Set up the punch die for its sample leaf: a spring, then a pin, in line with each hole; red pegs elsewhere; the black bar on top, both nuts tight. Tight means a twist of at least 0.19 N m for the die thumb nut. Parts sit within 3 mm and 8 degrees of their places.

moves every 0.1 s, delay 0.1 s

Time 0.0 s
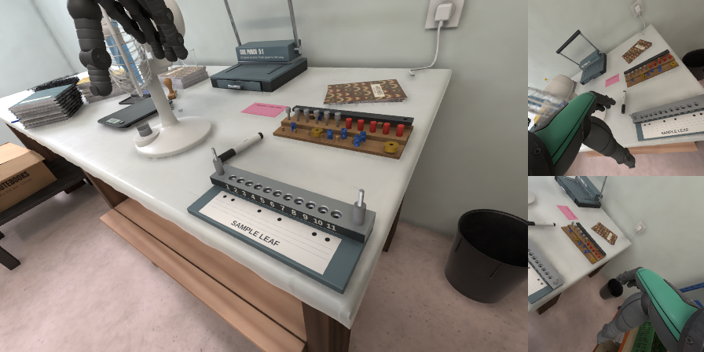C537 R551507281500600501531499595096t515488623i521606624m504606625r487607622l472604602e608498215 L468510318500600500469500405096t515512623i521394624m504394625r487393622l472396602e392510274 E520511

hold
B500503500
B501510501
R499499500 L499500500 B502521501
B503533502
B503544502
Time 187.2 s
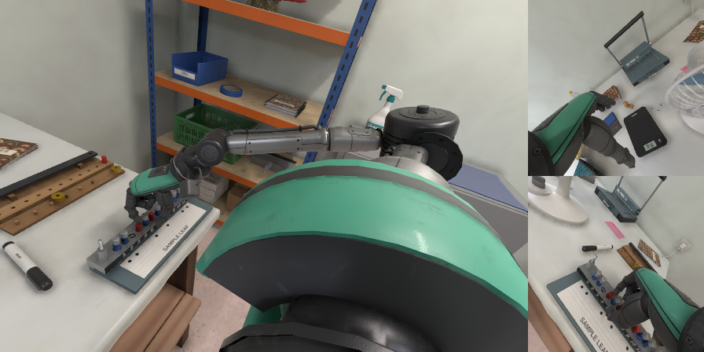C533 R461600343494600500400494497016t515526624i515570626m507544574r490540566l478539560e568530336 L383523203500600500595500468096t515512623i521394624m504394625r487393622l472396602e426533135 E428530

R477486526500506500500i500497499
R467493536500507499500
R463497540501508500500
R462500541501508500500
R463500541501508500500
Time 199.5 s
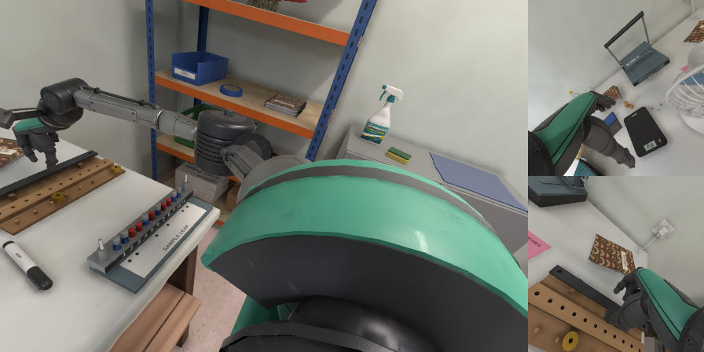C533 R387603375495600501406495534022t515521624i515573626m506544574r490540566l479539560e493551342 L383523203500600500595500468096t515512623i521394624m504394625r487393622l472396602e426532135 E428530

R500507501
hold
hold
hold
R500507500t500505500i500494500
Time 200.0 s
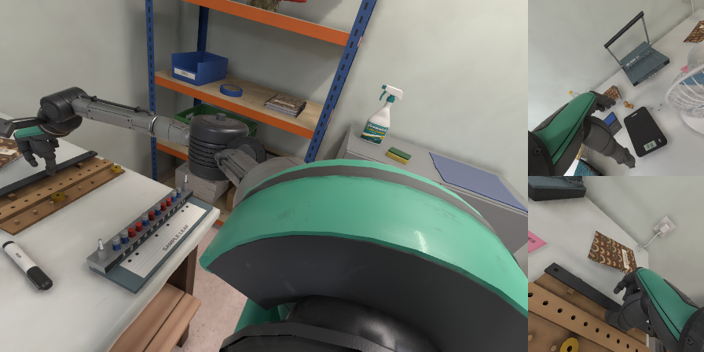C533 R386605375494600502406494535022t515521624i515573626m506544574r490540566l479539560e493552342 L383523203500600500595500468096t515512623i521394624m504394625r487393622l472396602e426533135 E428530

R501513500
R501513500i500494500
R500506500t500504500i500494500
Rt500504500i500494500
Rt500504500i500493500
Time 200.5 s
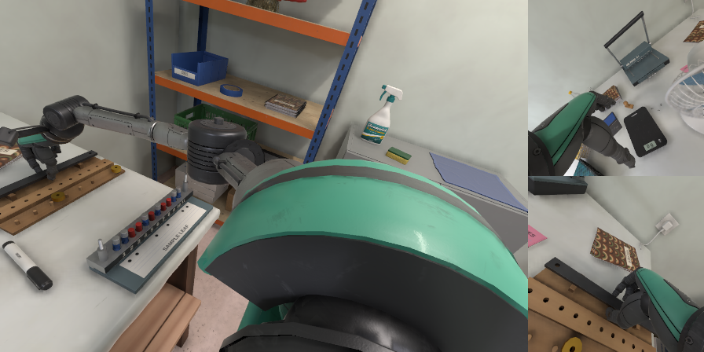C533 R386610375494600502406494535011t515528624i515564626m506544574r490540566l479539560e492553341 L383523203500600500595500468096t515512623i521394624m504394625r487393622l472396602e426533135 E428530

R500500500t500504500i500497500
Rt500504499i501495498
Rt500509497i501490496m500500498r500500498l500500498
Rt501514496i502485495m500500497r500500497l501500497
Rm500500497r500500497
R501498500t501515496m500500497r500500497l501501497
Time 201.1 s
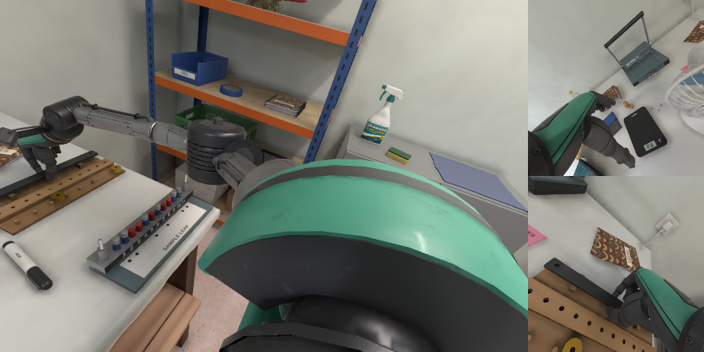C533 R386610375494600502406494535008t515529624i515561625m506544571r490540563l479539557e492553341 L383523203500600500595500468096t515512623i521394624m504394625r487393622l472396602e426533135 E428530

R502489499m500500497r500500497
R504477498m500500497r500500497l500500498e508488506
R515465495m500500497r500500497l500500498e522483513
R529461491e537482518
R542466487m500500497r500501497l500501498
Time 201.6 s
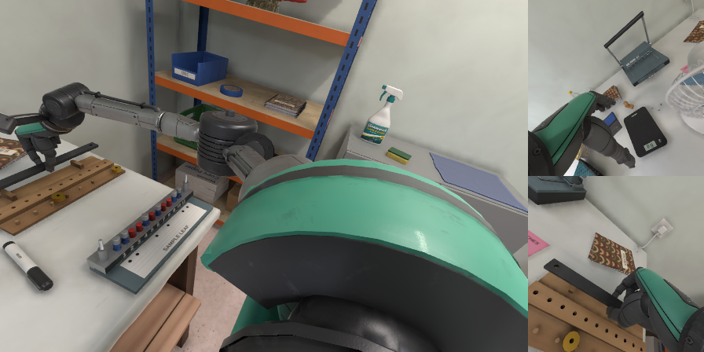C533 R392599373494600502406493535008t515529624i515561626m506544567r490540559l479540553e501548346 L383523203500600500595500468096t515512623i521394624m504394625r487393622l472396602e426533135 E428530

R549473484
R553481482499501499500m500500497l500501498
R555485482m500500497r499501499
R556489481
R556491481
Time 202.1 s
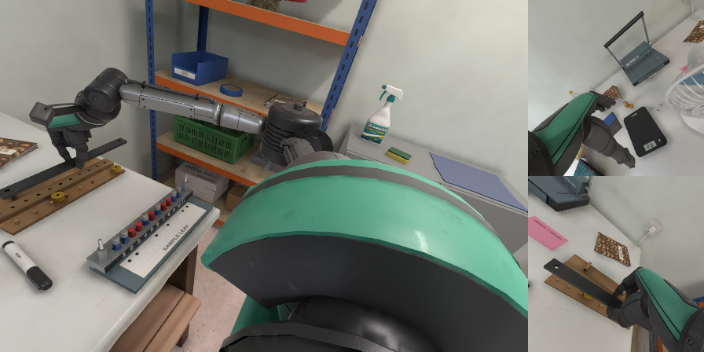C533 R418589365494600503407493536008t515529624i515561626m506544563r490542557l478541551e529542350 L383522203500600500595500468096t515512623i521394624m504394625r487393622l472396602e426532135 E428530

R556493481m500501500r500502499l500501500
R556495481
R557496481
R556497481e554485478
R553499483499500500500e551488474
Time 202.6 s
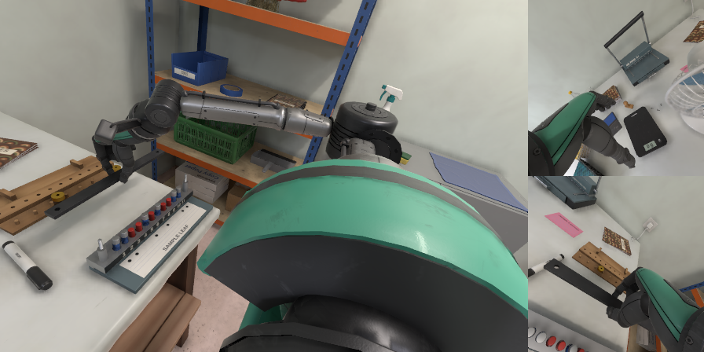C533 R445587356494600503407494536009t515529624i515561626m506545563r490543556l478542551e556534343 L383523203500600500595500468096t515512623i521394624m504394625r487393622l472396602e426532135 E428530

R547500484
R533506489
R518510494
R507510498
R502506500
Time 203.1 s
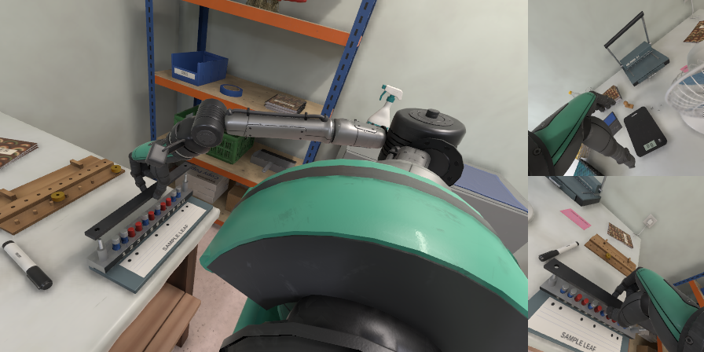C533 R460590351494600502407493536009t515529624i515561626m506545563r490543556l478542551e570530334 L383522203500600500595500468096t515512623i521394624m504394625r487393622l472396602e426532135 E428530

hold
R500500500
hold
hold
hold
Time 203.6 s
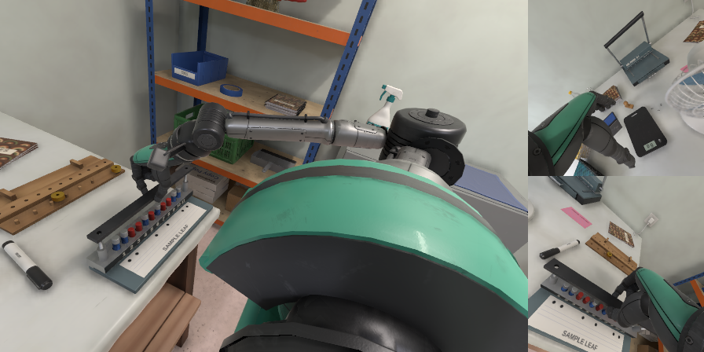C533 R460591351494600502407494536009t515529624i515561626m506545563r490543556l478542551e569530335 L383522203500600500595500468096t515512623i521394624m504394625r487393622l472396602e426532135 E428530

hold
hold
hold
hold
R500500500500501500500
R500503500500501501500
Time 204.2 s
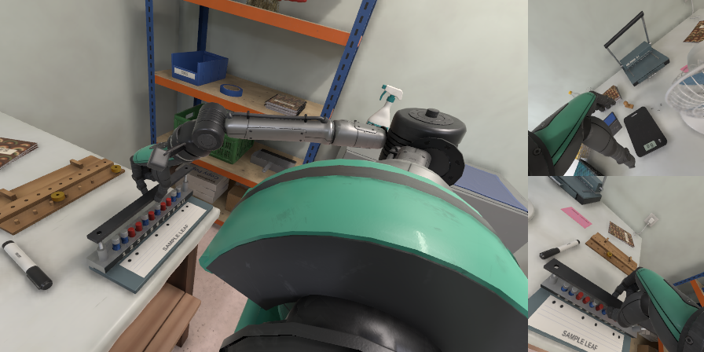C533 R460591351494600502407494536009t515529624i515561626m506545563r490543556l478542551e569530335 L383522203500600500595500468096t515512623i521394624m504394625r487393622l472396602e426532135 E428530

R500504500500501501500
R500503500
hold
R500501500
R500502500
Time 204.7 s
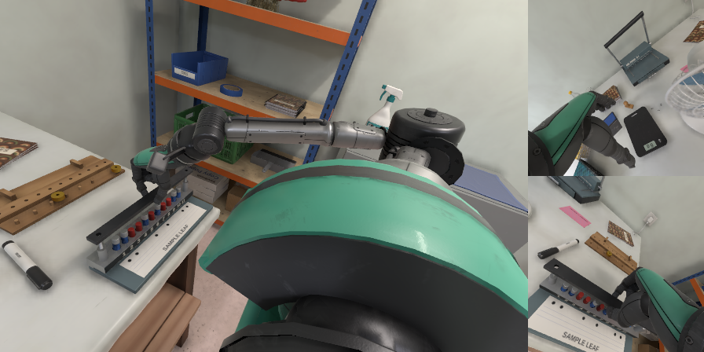C533 R460592351493600502407493537009t515529624i515561626m506545563r490543556l478542551e569530335 L383522203500600500595500468096t515512623i521394624m504394625r487393622l472396602e426532135 E428530

R500503500
R500503500
R500503500
R500503500
R500503499
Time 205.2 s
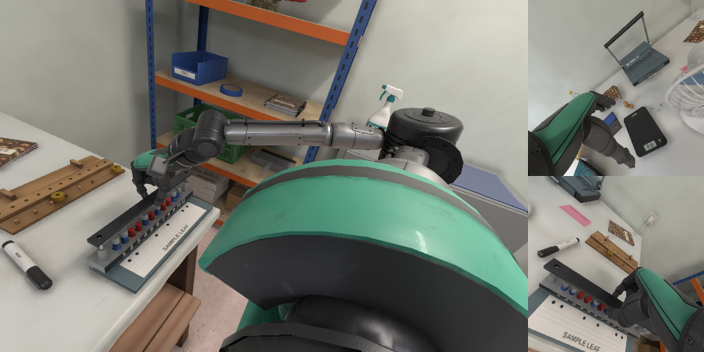C533 R459594351493600502407493537009t515529624i515561626m506545563r490543556l478542551e569530335 L383522203500600500595500468096t515512623i521394624m504394625r487393622l472396602e426532135 E428530

R501503499
R501503499
hold
R500500500
hold
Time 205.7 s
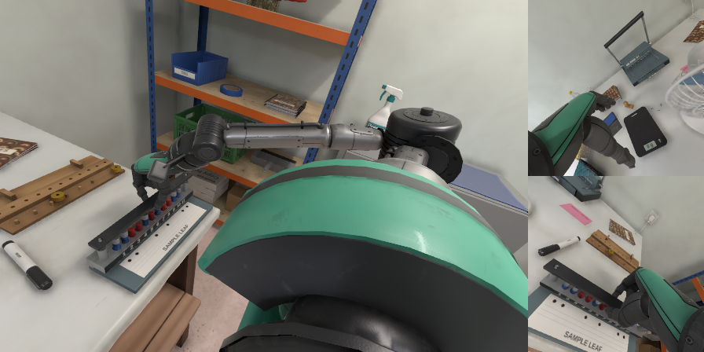C533 R460596351493600502407493537009t515529624i515561626m506545563r490543556l478542551e569530335 L383522203500600500595500468096t515512623i521394624m504394625r487393622l472396602e426532135 E428530

hold
R500500500500500501500
R500503500
R500505500
R500506500
R500505500
R500504500
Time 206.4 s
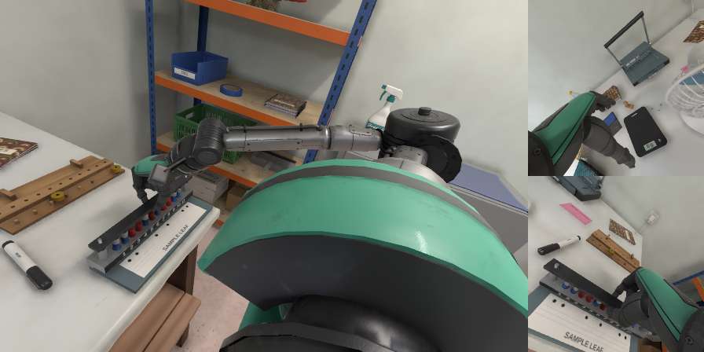C533 R459598351493600502407492537009t515529624i515561626m506545563r490543556l478542551e568530335 L383522203500600500595500468096t515512623i521394624m504394625r487393622l472396602e426532135 E428530

R500503500
R501502500t502515496
R501502500
hold
hold
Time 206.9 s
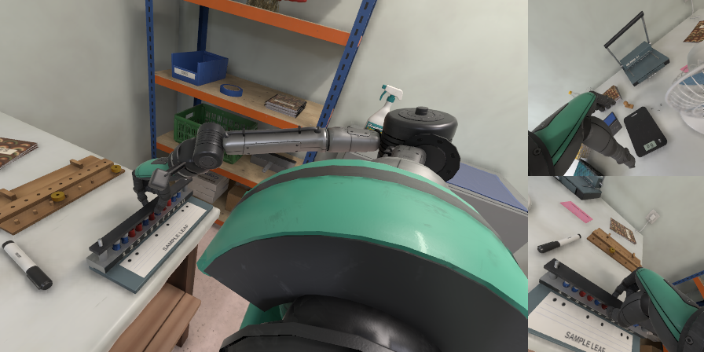C533 R459599351492600502407492537009t515530624i515561626m506545563r490543556l478542551e568530336 L383522203500600500595500468096t515512623i521394624m504394625r487393622l472396602e426532135 E428530

Rt502512497i502489497
Rt501504499i501496499
Rt500499500i500501500
R500499500t500499500
Rt500498500i500501500
R500498500t500498500i500502500
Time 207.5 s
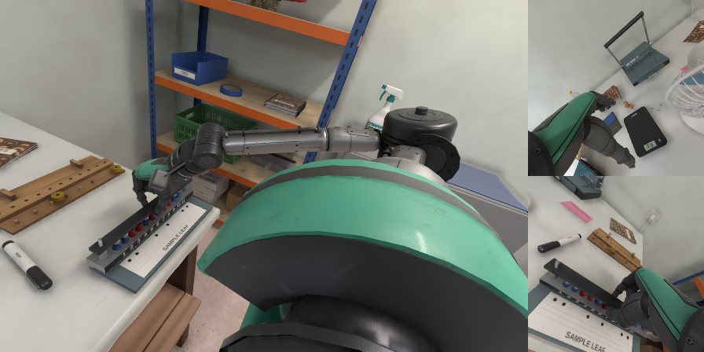C533 R459599351492600502407492537012t515528624i515564626m506545563r490543556l478542551e568530336 L383522203500600500595500468096t515512623i521394624m504394625r487393622l472396602e426532135 E428530

R500496500t500495500i499506500m500500501r500499501l500500501
R500493500t500491500i500510500m500498504r500498503l501498503
R498488502500502500500t500494500m500497506r500497504l501497504
R493483507500504500500m500500506r500499506l500499504
R483484518500508500500i500501499m500500506r500499504l500500503
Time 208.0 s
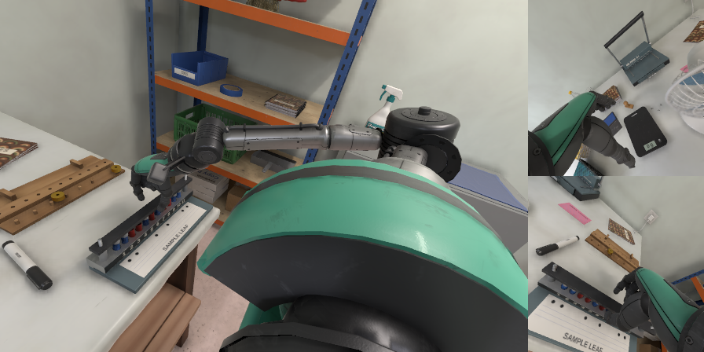C533 R458595352493600502408492539023t515520624i515574626m506543569r490541561l478540555e568530336 L383522203500600500595500468096t515512623i521394624m504394625r487393622l472396602e426532135 E428530

R473489529500511500500m500500505l500500503
R466496537500514500500r500500502
R463499539500515499500m500500502r500500502
R463501539501515499500r500500502l501500501
R463503539501515499500r500500502l501500501
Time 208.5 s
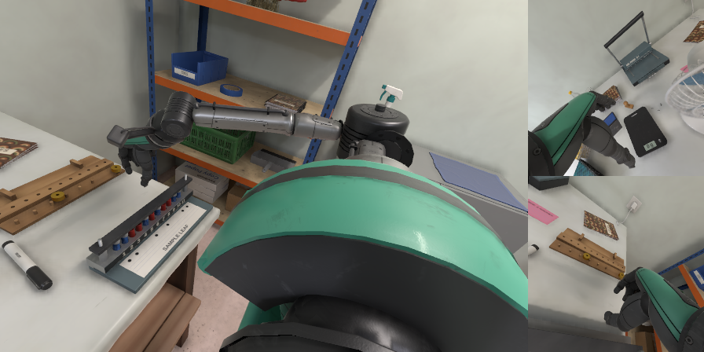C533 R443592369494600503419494559024t515520624i515574625m506543574r490540565l478540558e550536346 L383522203499600500595500468096t515512623i521394624m504394625r487393622l472396602e426532135 E428530

R464505540501515500500
R464507539501515500500l500499501
R465511539502515500500e450512507
R466515537501515500500
R471520532502514500500
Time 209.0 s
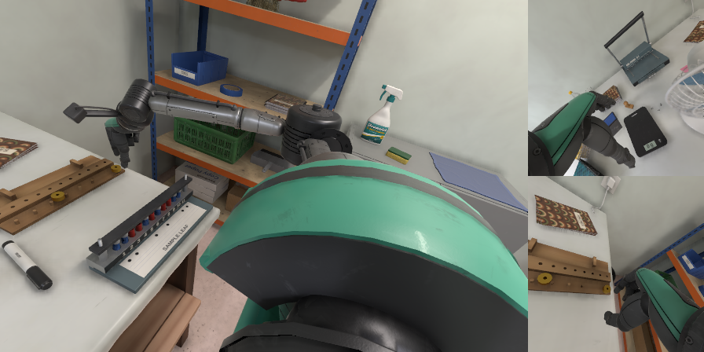C533 R425596389496600504437494577024t515520624i515574625m506543574r490540566l478539560e527542350 L383522203499600500595501468096t515512623i521394624m504394625r487393622l472396602e426532135 E428530

R478526524501513499500
R487525514501509500500
R495520507501505500500
R500512502
R501506500501501500500
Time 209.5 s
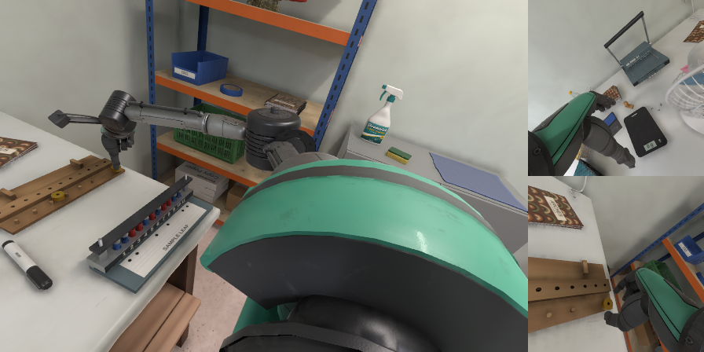C533 R419607395497600505448495585024t515520624i515574625m506543574r490540566l478539560e515547349 L383522203500600500595500468096t515512623i521394624m504394625r487393622l472396602e426532135 E428530

hold
R500501500
hold
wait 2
R500506500t500505500i500496500
R500511500
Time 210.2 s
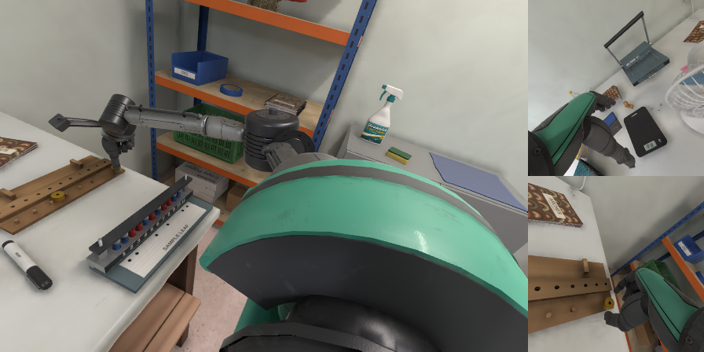C533 R419607395497600505448494585023t515520624i515574625m506543574r490540566l478539560e515547349 L383522203500600500595500468096t515512623i521394624m504394625r487393622l472396602e426532135 E428530

R500512500t500505500
R500506500t500504500i500496500
R501503500t500504500
Rt500504500i500496500
Rt500504500i500496500
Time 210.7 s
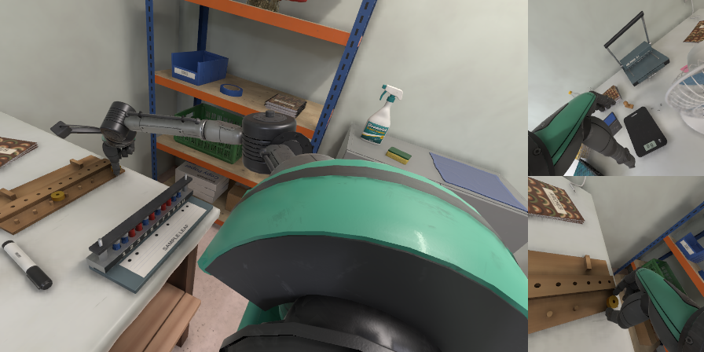C533 R419612395497600505448494585013t515527624i516568625m506543574r490540566l478539560e514548349 L383522203500600500595500468096t515512623i521394624m504394625r487393622l472396602e426532135 E428530

Rt500504500
Rt500502500i500499500
R500498500t500507498i501494498m500500498r500500499l500501499
R501490500500497500500t500512496i501488496m500500497r500500497l501500497
R501481499500493500500t501513496i502487496m500500497l501501497
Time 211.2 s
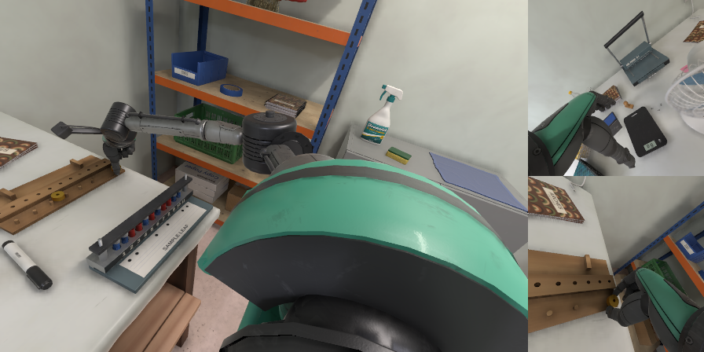C533 R419611395497600505448494585009t516530624i516565625m506543573r490540565l478539559e515548349 L383522203500600500595500468096t515512623i521394624m504394625r487393622l472396602e426532135 E428530

R504473499500488501500t501513496i502487497m500500497r500500497
R507471497500484501500m500500497r500500497l501500498
R513472497500481500500m500500497r500500497l500500498
R517475495499480500500i501487496m500500497r500500497l500500498
R521478494499481500500
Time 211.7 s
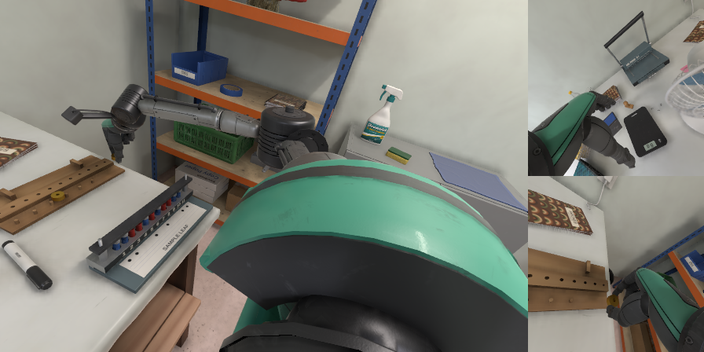C533 R422599394496600505428493570008t516531624i516565625m507543568r490540561l479540555e525543350 L383522203500600500595500468096t515512623i521394624m504394625r487393622l472396602e426532135 E428530

R523481493499481500500m500500497r500501497l500501498
R525484493499481500500
R527487493499480500500m500500497l500501498
R528490492499480500500m500501498r499501499
R528491492499480500500
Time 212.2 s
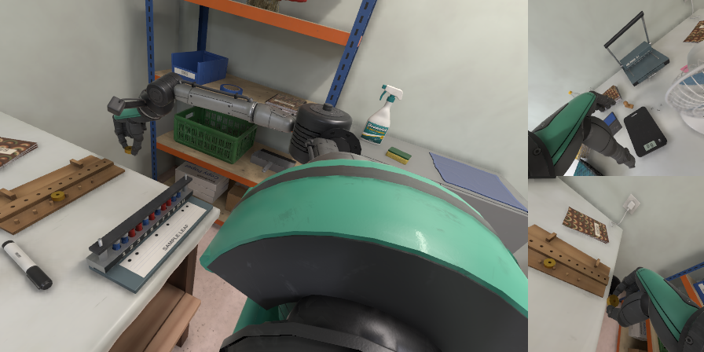C533 R434590391494600503410494542008t516531624i515565625m507544564r490541557l478541552e540539349 L383522203500600500595500468096t515512623i521394624m504394625r487393622l472396602e426532135 E428530

R529492492499481500500
R529493492499481500500t500512496m500501499r500501499l500501499
R530495491499481499500
R530496491499480499500
R530497491499480500500
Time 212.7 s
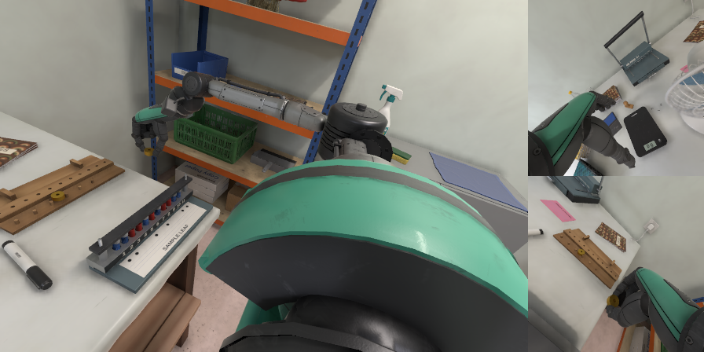C533 R449587387494600501401494511009t516531624i515565625m507545562r490542556l478542551e551536346 L383522203500600500595500468096t515512623i521394624m504394625r487393622l472396602e426532135 E428530

R529497492499480500500
R529498492499481500500
R529498492499481500500
R530500492500480500500
R528501492500481500500e509503496
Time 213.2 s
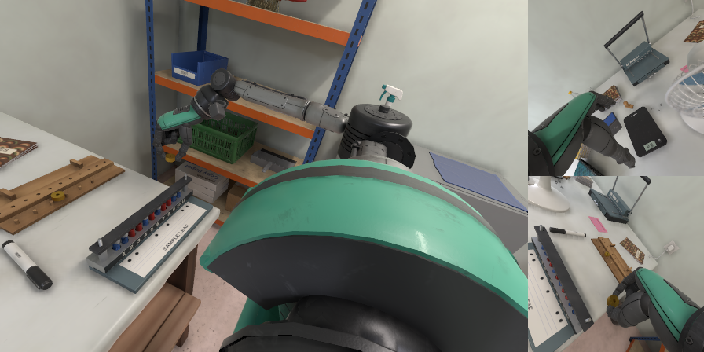C533 R463586382494600499403493477009t516531624i515565625m507545562r490542556l478542551e557534343 L383522203500600500595500468096t515512623i521394624m504394625r487393622l472396602e426532135 E428530

R521506494500486499500
R512511496499491499500
R505511498
R501506500
hold
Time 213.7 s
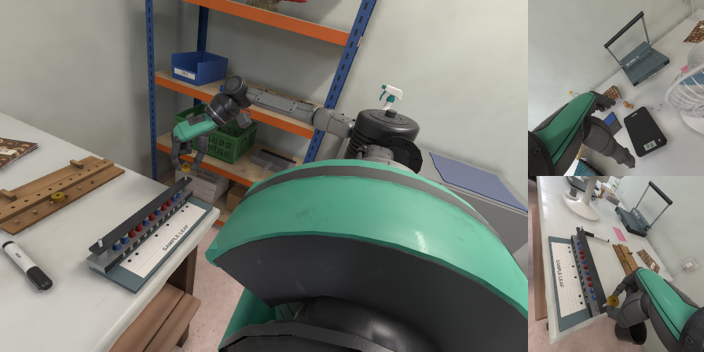C533 R471590380494600497409494460009t516531624i515565625m507545562r490542556l478542551e558535342 L383523203500600500595500468096t515512623i521394624m504394625r487393622l472396602e426533135 E428530

R500500500500500500500
hold
hold
R500500500t499512497r500501500
R501502500501500501500
R501504499
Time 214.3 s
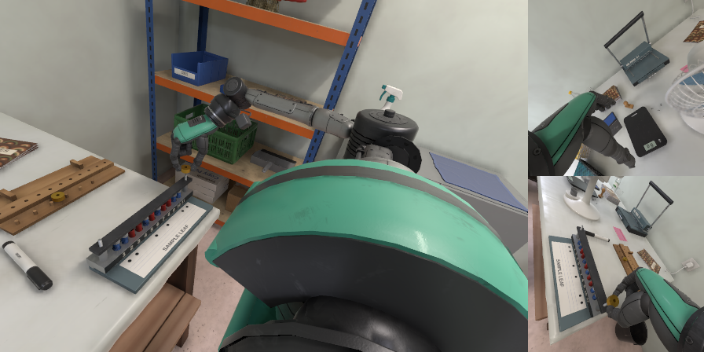C533 R470590380494600497409494460009t515531624i515564625m507545562r490543556l478542551e558535342 L383523203500600500595500468096t515512623i521394624m504394625r487393622l472396602e426533135 E428530

R501505499501500501500
R500505500
R501505500
R501504500
R500504500
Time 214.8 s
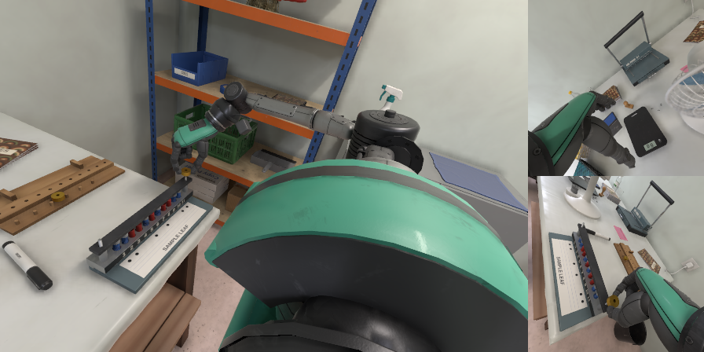C533 R471593380493600499409493460009t514531624i515564625m507545562r490543556l478542551e559535342 L383523203500600500595500468096t515512623i521394624m504394625r487393622l472396602e426533135 E428530

R500504500
R500505500
R500505500
hold
hold
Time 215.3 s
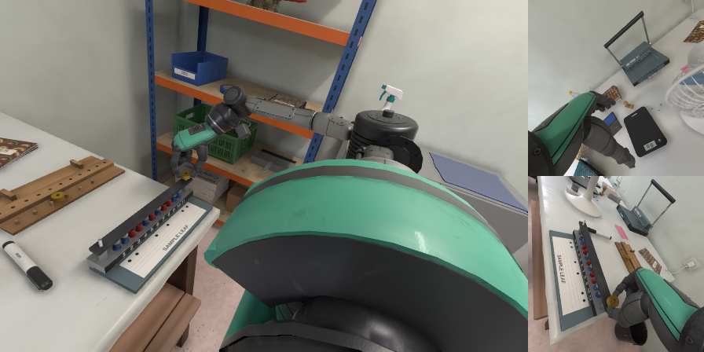C533 R471595380493600499409493460009t515531624i515564625m507545562r490543556l478542551e559536342 L383523203500600500595500468096t515512623i521394624m504394625r487393622l472396602e426533135 E428530

hold
R505500502500500497500t501510497i502490497
R508498506501500495500t500503499i500497499
R507499514501500495500t500499500i500499500
R503499520t500497501
R493500515500500499500i501494499
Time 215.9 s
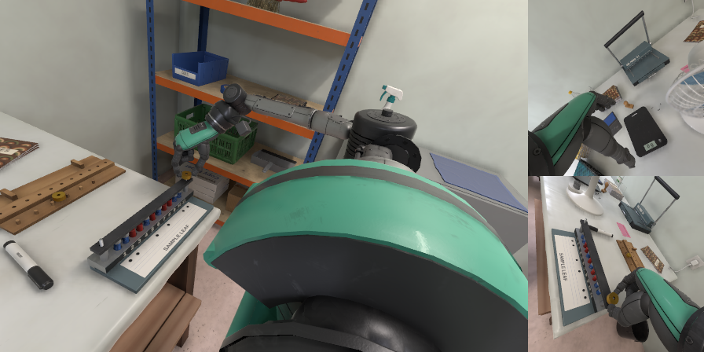C533 R472595383498600499409498460011t515533624i514571626m507545562r490543556l478542551e556536344 L383523203500600500595500468096t515512623i521394624m504394625r487393622l472396602e426533136 E428530

R483500504
R480500492t500498500m500499503r500499502l500499501
R485500486i500499500m500499506r500500504l501497503
R496500484m500500505r500498506l500499504
R506499483m500498505r500499503l500499503
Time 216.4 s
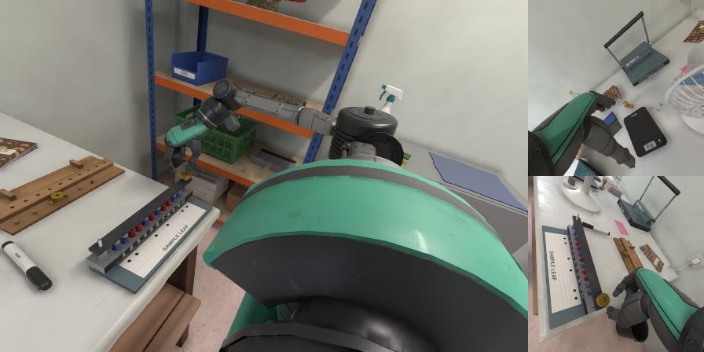C533 R466595383499600499409499459011t514528624i515565625m507544567r490542559l478540553e553536345 L383523203500600500595500468096t515512623i521394624m504394625r487393622l472396602e426533135 E428530

R509499479m500498504r500500502l500500502
R508499475t508502500r500500502l501500502
R512499481t513506500m500500502
R518499492t513512499l500500502
R520500507t505507499m499501501r500499501
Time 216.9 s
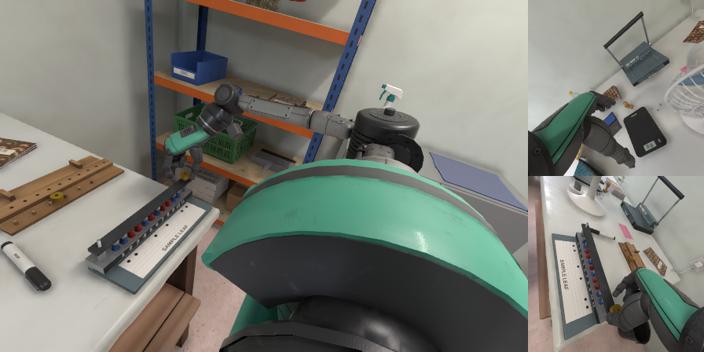C533 R470595375499600500409499459012t516526625i515565625m507542571r490541563l479540557e561534341 L383522203500600500595500468096t515512623i521394624m504394625r487393622l472396602e426533135 E428530

R515501514t499501500m499501501r500500502l500499502
R503500517t497499500i500501500m500501502r500500502l501500501
R494500517t497499500r500500502l501500501
R492499522t498499500i499500500r500499501
R493500527
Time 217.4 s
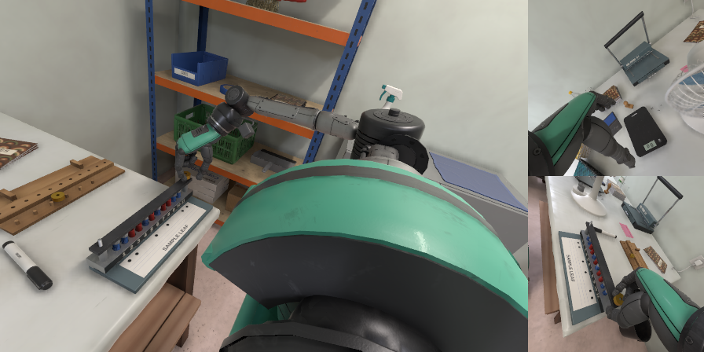C533 R473595380499600499409498459013t516529624i517571626m507543574r490541566l479539559e557535343 L383523203499600500595501468096t515512623i521394624m504394625r487393622l472396602e426533136 E428530

R489501519i499490499
R482501505i500489499l500500501
R480499492i500497499
R485499486i500501500
R497499483
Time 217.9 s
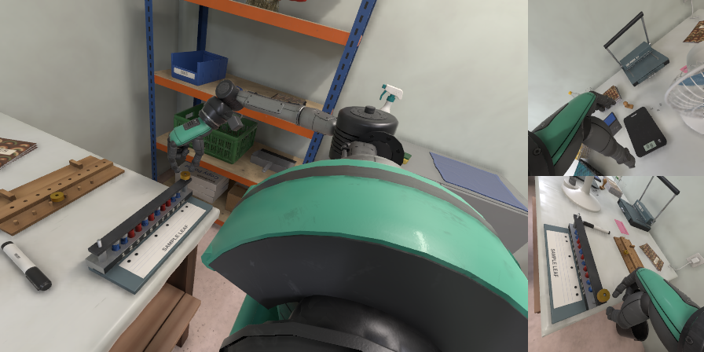C533 R466595384499600499409498460010t515528624i515563625m507543574r490540566l479539560e552536345 L383522203499600500595500468096t515512623i521394624m504394625r487393622l472396602e426532135 E428530

R507500483
R509500479
R507500476t508502501
R512499481t513506501
R518499493t513513499e515500492
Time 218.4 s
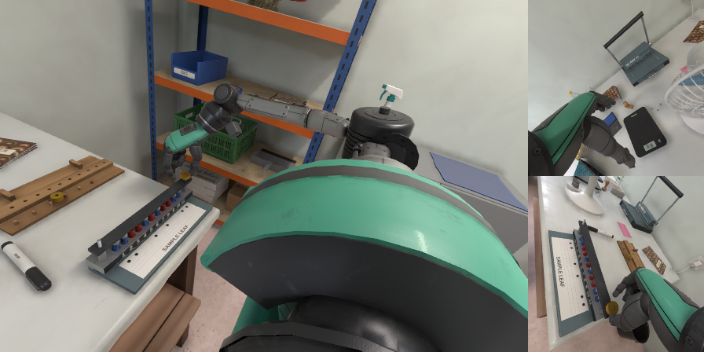C533 R469595375499600500409499459020t511520625i515565625m507543574r490540566l479539560e559534341 L383522203499600500595500468096t515512623i521394624m504394625r487393622l472396602e426533135 E428530

R520499506t505508499
R515500513t499501500
R504500517t496498500
R494500518
R491500522
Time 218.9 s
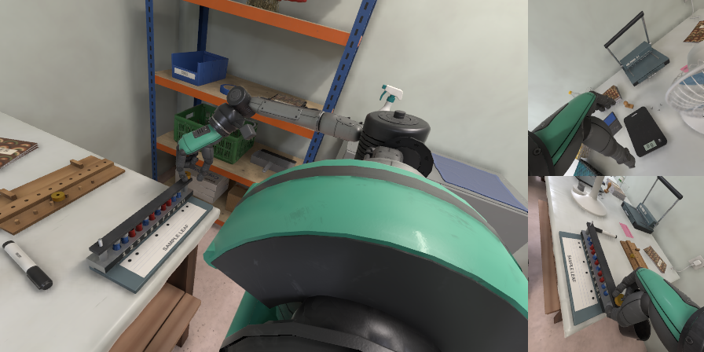C533 R475595379499600498409498459010t516529624i516565626m507543574r490540566l479539560e559535341 L383522203499600500595501468096t515512623i521394624m504394625r487393622l472396602e426532135 E428530

R492500528
R489502520i499491498
R483501505i500490498
R481499491i500497499
R485498486i500500501
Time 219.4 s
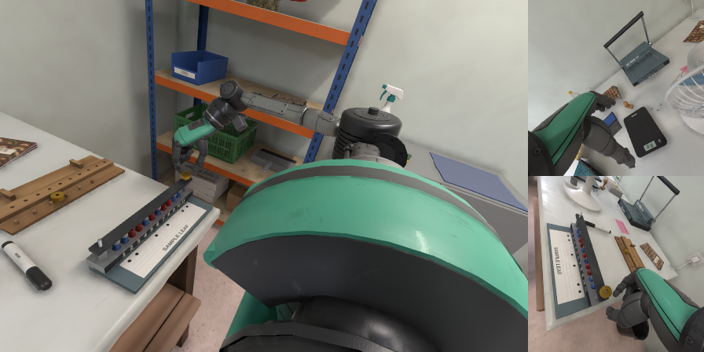C533 R468595385498600499409498459011t515528624i515564625m507543574r490540566l479539560e552537345 L383522203499600500595500468096t515512623i521394624m504394625r487393622l472396602e426532135 E428530

R496499483i500501501
R506500483
R509500479
R508500476t508502500
R512500481t513506500
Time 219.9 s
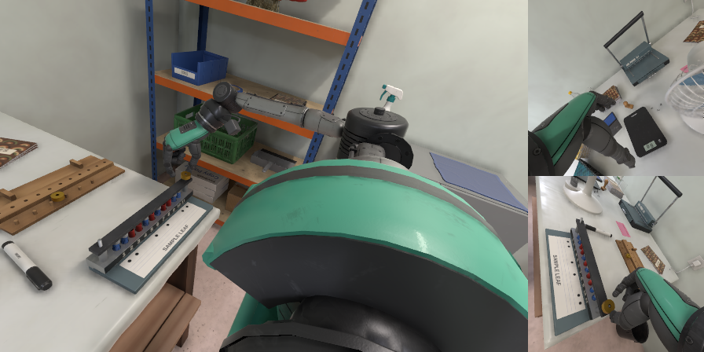C533 R468595378499600500409499460019t505520624i515565626m507543574r490540566l479539560e558535342 L383522203500600500595500468096t515512623i521394624m504394625r487393622l472396602e426532135 E428530

R518499492t513513499
R520500506t505508499
R515500514t499501500
R504500517t497498500
R494500518t497498500
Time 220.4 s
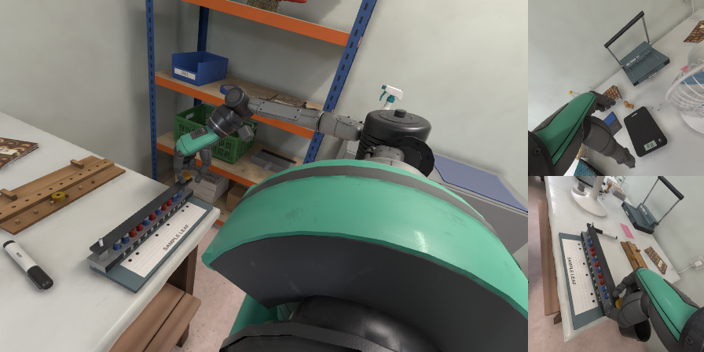C533 R475595378499600499409498460009t518530624i515565626m507543574r490540566l479539560e561534341 L383522203500600500595500468096t515512623i521394624m504394625r487393622l472396602e426532135 E428530

R491500522
R492500528
R489501520i499491498
R483501505i500490497
R481499492i500497499
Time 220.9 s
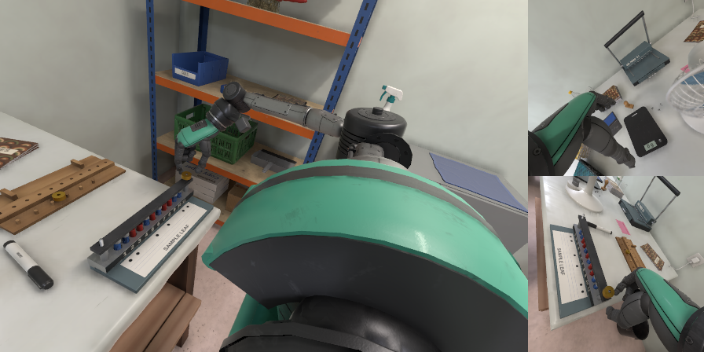C533 R470595386498600499409498459011t516529624i515565626m507543574r490540566l479539560e553536344 L383522203500600500595500468096t515512623i521394624m504394625r487393622l472396602e426532135 E428530

R485499486i500501500
R496499483
R506500482
R509500479
R508500475t508502501
